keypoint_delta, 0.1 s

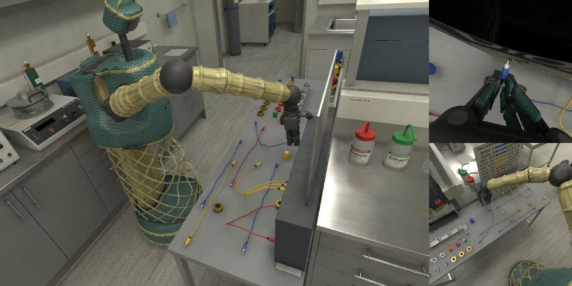R 273 762 975, 10 99 -4, -42 0 -91, 11. Camera 875, -7 60 80, 99 12 0

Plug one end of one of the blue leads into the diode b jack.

R503498499496500489505500509
